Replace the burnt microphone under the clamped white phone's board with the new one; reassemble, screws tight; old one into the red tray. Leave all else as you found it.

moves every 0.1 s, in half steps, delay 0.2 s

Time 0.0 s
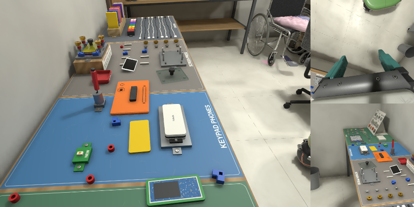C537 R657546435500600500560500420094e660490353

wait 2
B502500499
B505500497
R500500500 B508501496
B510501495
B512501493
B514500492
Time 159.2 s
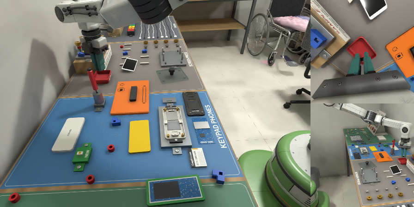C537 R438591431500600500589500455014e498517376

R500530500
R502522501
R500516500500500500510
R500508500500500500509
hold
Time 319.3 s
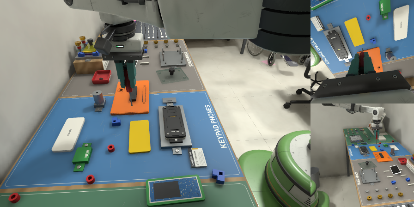C537 R477567362501600500400501491015e529506301

R446498540499422502500e454514546
R446500540502422501500e457514548
R446500540502422501500
R444498539500422500500
R446500540499422502500
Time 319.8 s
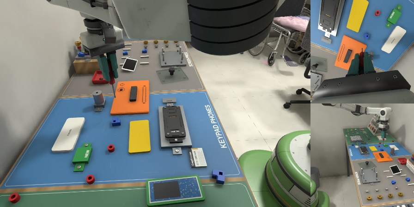C537 R462567373500600500430500428015e517510313

R448500541499424502500
R454500536500432500500e469502546
R462502529500444500500e476498537
R474510518500462503500e484502525
R486520509500478503500
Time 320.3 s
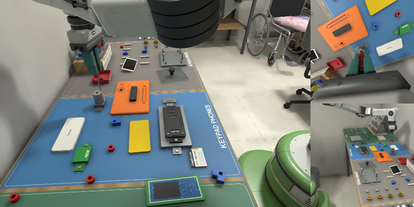C537 R449567382501600500489500401015e508511326

R493528502
R499532502500498500500
R502540501
R500544500
R500538500
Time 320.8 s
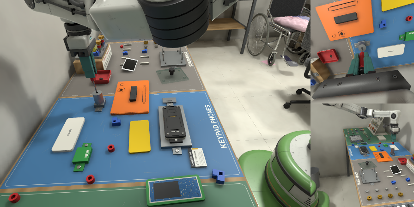C537 R446573384500600500504500400015e508515329

R500524500500500500519
hold
R500502500
hold
hold
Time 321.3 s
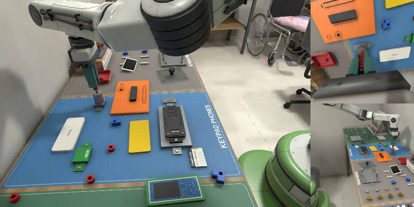C537 R446581384500600500504500400017e509518330

hold
hold
hold
hold
R512498501
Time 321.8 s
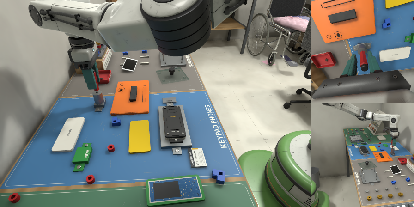C537 R446581384500600500504500400034e509518330

R526498502
R548498503e522508474
R567498500500498500514
R585498485500488500500
R594502470501476498500
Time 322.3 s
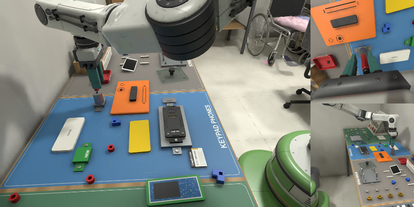C537 R453580385500600500504500400034e513520325

R592506449501460498500e578534441
R586510434501448498500
R578510423498442499500
R577510422498442499500
R577510422501442498500
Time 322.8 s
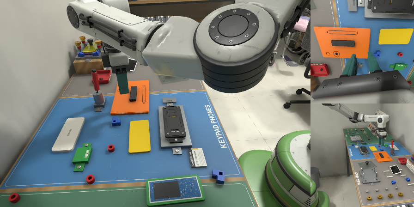C537 R476582373499600501535501406034e535529311

R577510422501442498500e612526466
R577512422498442499500e612520473
R577512422498442499500e614518479
R576510424498442499500e612502476
R576510424501442498500e609486473
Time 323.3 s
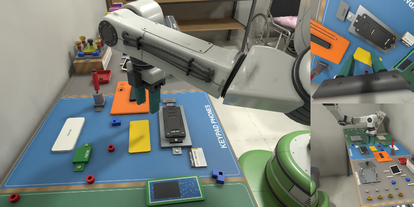C537 R496585353499600500577501436048e565536302

R577510422501442498500e612486483
R576510424501442498500
R568508434498450499500
R557508445498458499500
R540506460500470500500
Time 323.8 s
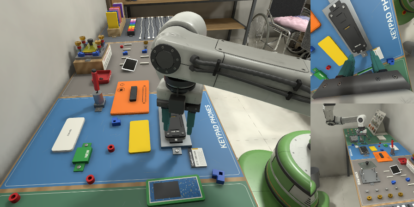C537 R516587333499600500599501484048e594535300

R523504475501480498500
R511502488
hold
hold
hold
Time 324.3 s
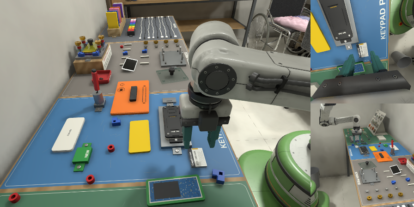C537 R523588325500600501600500504048e603535302

R500506500
R500514500
R500530500
R500540500
R500542500
R500536500
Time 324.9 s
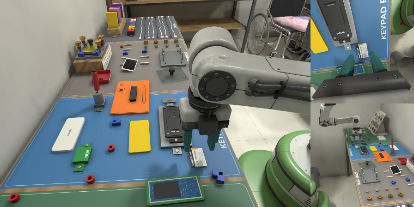C537 R523593325500600500600500503048e603536304

R500528500
R500518500
R500510500
hold
hold
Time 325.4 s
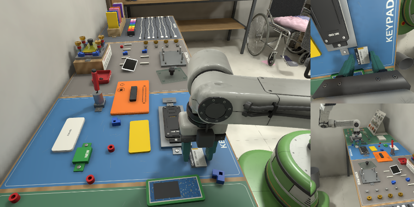C537 R523601325500600500600500503048e604538305

R502498501499500502492
hold
R500500500500500500492
hold
hold
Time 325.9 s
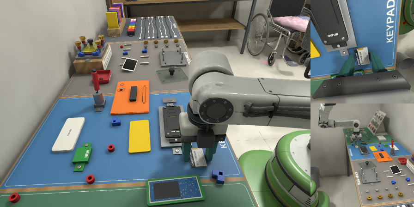C537 R523601325500600500600500503048e604538306

R500498500500500500492
R500498500500500500492
hold
hold
hold
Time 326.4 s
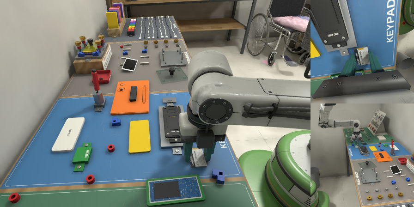C537 R523601325500600500600500503037e604538306

R500500500500500500492
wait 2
R500490500
R500478500
R500460500
R502448501e495482484
R502452501
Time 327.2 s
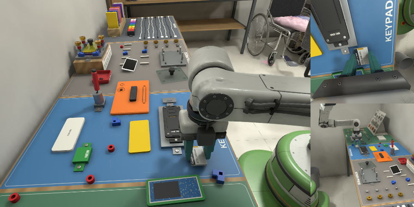C537 R523596325500600500600500503037e604537305

R500466500
R500484500
hold
hold
hold
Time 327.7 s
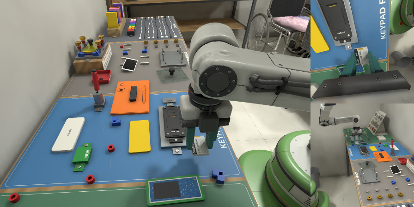C537 R523589325500600500600500503037e603535302

R497498508
R491498518
R481500536
R474500553
R466500570
R461498580e426520506
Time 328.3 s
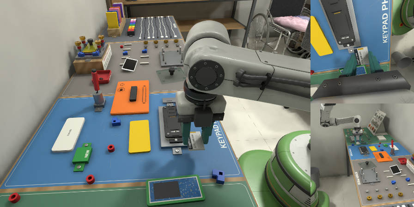C537 R520589332500600500600500503037e597538303

R462498579e419506495
R466500570e424496492
R477504552e444494496
R485508534e464494496
R494514515e484498498
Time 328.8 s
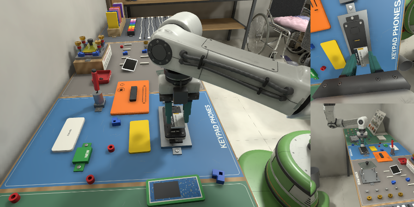C537 R511589351500600500600500503037e579540304

R498516503
R500510500
hold
hold
hold
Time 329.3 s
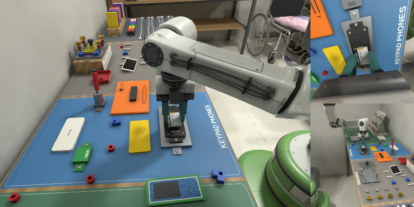C537 R510592352500600500600500503037e577540303

R500504500
R500508500
R500514500
R500514500
R500510500
hold
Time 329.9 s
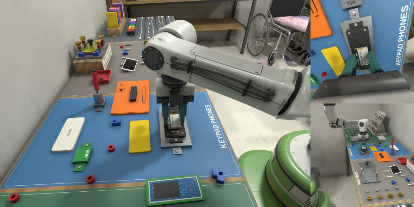C537 R510595352500600500600500503037e578540304

hold
R500502500
R500500500500498500511
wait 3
R500498500
R500488500
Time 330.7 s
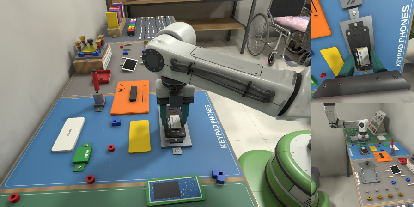C537 R510595352500600500600500504048e578541304

R500478503500500500512
R501472513
R499474529e474498501
R497484555e448492499
R496494576e436502513
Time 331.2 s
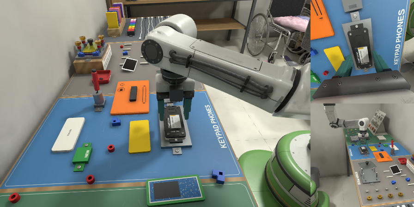C537 R510590355500600500600500504060e575540304

R498498598e430520535
R496500606e419516540
R497502599e422514542
R497504582
R499506556
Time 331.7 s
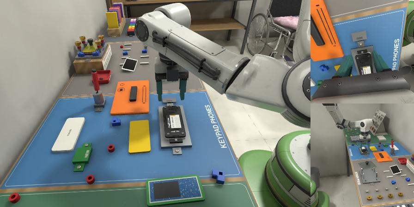C537 R509589379500600500600500504060e556543312

R499508532
R499506514
hold
hold
hold
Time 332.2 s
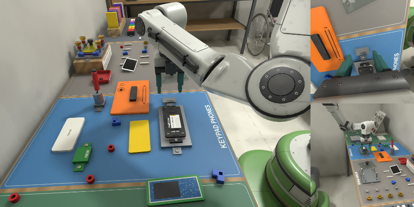C537 R509591388500600500600500504060e551546318

R501510498
R500522497
R498536499
R500542500
R500538500
R500526500
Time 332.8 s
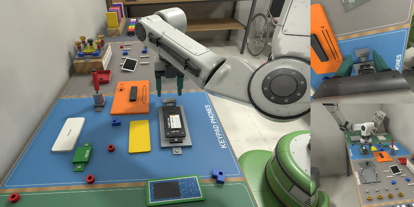C537 R509596387500600500600500504060e554547318

R500514500
hold
hold
R500498500500500500460
R500498500500500500460
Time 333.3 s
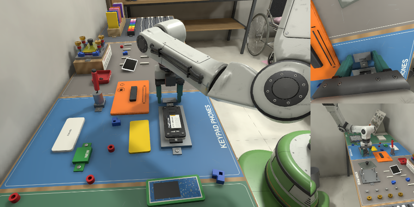C537 R509601387500600500600500504060e555548318

R500500500500500500460
R502500501
R502500501500500500460
R500498500500500500490
R500498500500500500490
R500500500500500500490
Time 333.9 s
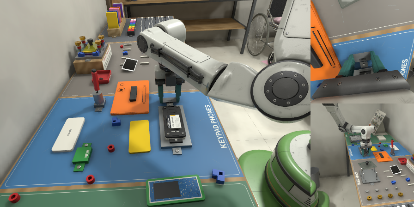C537 R509601387500600500600500504048e555548318

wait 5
R500490500e494494495
R500476500
R500458500
R500446500
R500452500
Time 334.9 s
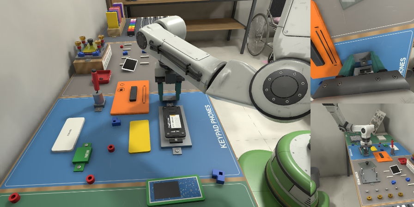C537 R509597387500600500600500504048e553547318

R500466500
R500482500
hold
hold
hold
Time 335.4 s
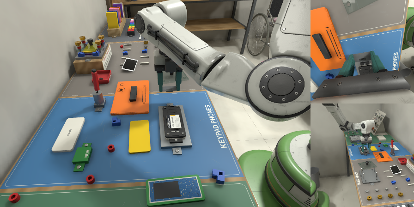C537 R509589387500600500600500504048e551546318

R501500491
R503500480
R502498460
R503498442e529476457
R504500431e537470450
R504502431e541470454
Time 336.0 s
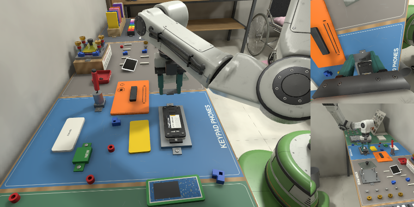C537 R509589379500600500600500504048e556543312

R503506445
R502512464
R502516484
R501516496
R500510500
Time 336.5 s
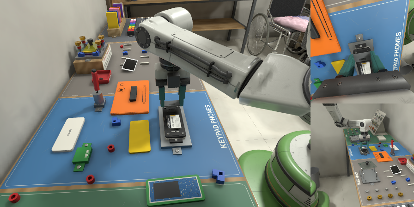C537 R510591367500600500600500504048e564538305

R500504500
hold
hold
R500504500
R500508500
R500514500
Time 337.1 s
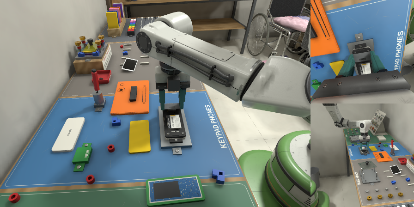C537 R510593367500600500600500504048e564539305

R499514502
R500510500
R500506500
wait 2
R500508500
R500512500
R500516500
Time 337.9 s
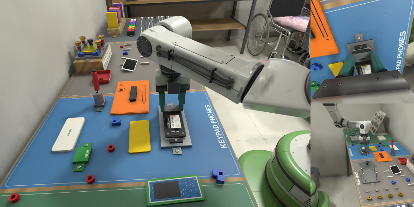C537 R510595367500600500600500504048e565539305

R500516500
R500518500
hold
hold
R500510500
R500502500500500500512
R500500500
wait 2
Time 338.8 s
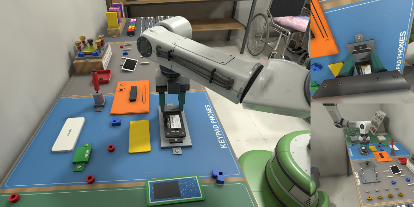C537 R510595367500600500600500504048e565540305

hold
hold
R500498500
R500488500
R498478499500500500509
R489470495
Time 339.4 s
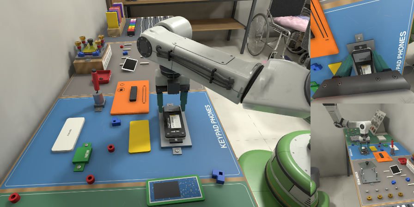C537 R510594367500600500600500504060e565539305

R475470489
R451480479e466484495
R429490468
R412496461
R404496459
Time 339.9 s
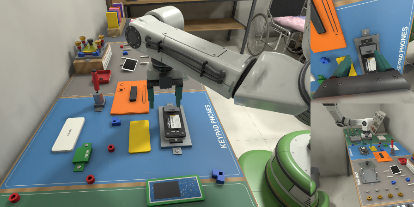C537 R500589363500600500600500504069e558536304

R399496458e440474503
R396498459e436470506
R394498465e433470513
R392498471e430472521
R392500478e426472527
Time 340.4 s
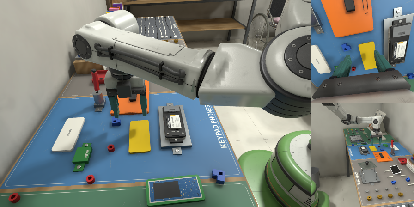C537 R474588353501600500600499504069e542530306

R391502482e422470535
R391504490e420468545
R392504495e418466554
R402506498e426470557
R418508500e437472556
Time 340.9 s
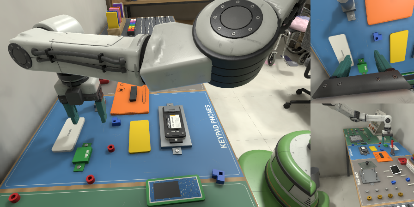C537 R445589349501600500600499504069e521522317

R446510500
R468510499
R486508499
R496502499
hold
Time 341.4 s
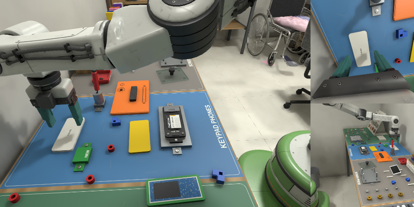C537 R432591349500600500600499504069e511517327

hold
hold
R500510500
R500522500
R499534502500502500500
R499540502
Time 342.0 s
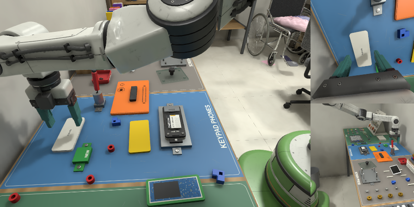C537 R432592349500600500600500504069e511518328

R500538500
R501526498
R500512500
hold
hold
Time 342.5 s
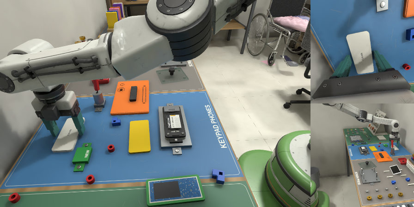C537 R432601349500600500600500503069e510521331

R500498500500500500460
R500500500500500500460
R500500500500500500460
hold
R502498501500500500460
R502498501500500500490
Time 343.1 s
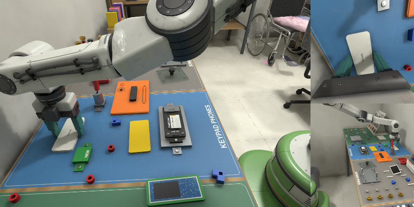C537 R432601349500600500600500503058e510521332

R500500500500500500490
R500500500500500500490
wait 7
R500490500
R500478500
R500458500
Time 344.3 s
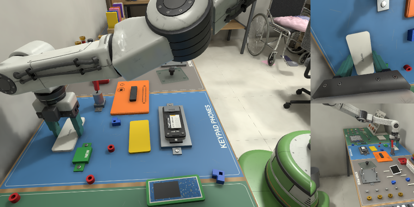C537 R432601349500600500600500503057e510521331

R500446500
R501452498
R501468498
R500484500
hold
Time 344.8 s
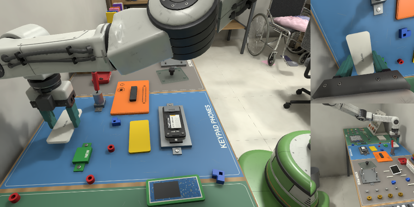C537 R432590349500600500600500503057e511518327

hold
hold
R510498503e507498488
R523498502
R545498503
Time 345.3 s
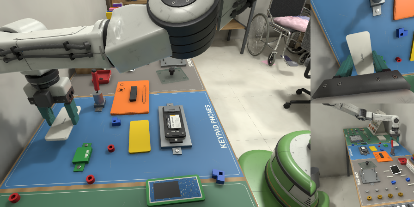C537 R433589349500600500600500503057e511517326

R565500506
R586500508
R598500508e573532447
R607500509e578530451
R607500509e578528458
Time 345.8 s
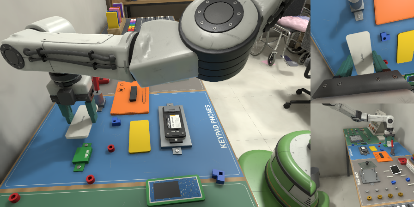C537 R451589350499600500600501503057e525524315

R607500509e579530466
R607500509e580526469
R607500509e579524473
R606500508e579520476
R607500509e580518479
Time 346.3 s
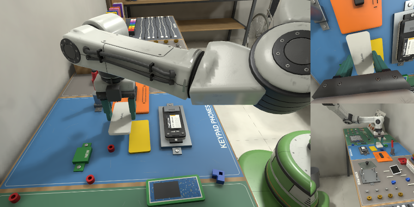C537 R478589353499600500600501503057e547532305

R606500508e580514482
R598500508e575510486
R588502508e568504488
R567506507e550502492
R543510502
